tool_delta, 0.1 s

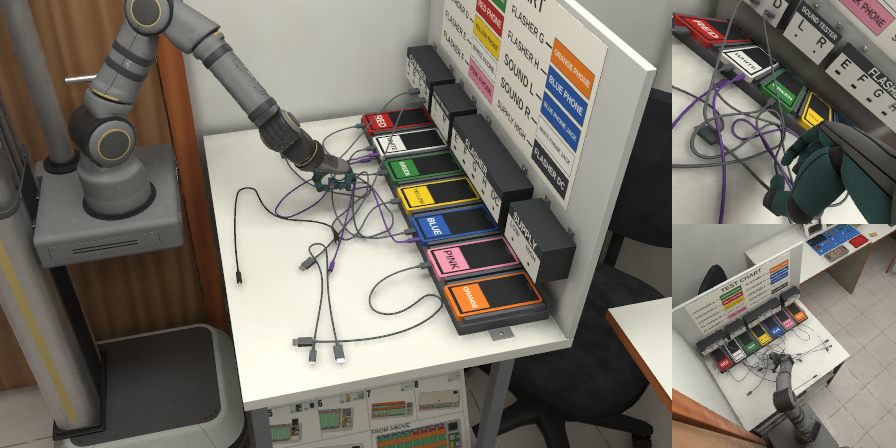R -17 910 1174, -2 99 13, 99 0 15, 6, tips 14 25 90, 15 53 92, 5 36 62. Base. Camera 1760, -1 65 76, 100 1 0

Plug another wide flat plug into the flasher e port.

R500500501500500500499t500500500i499500500m500500499
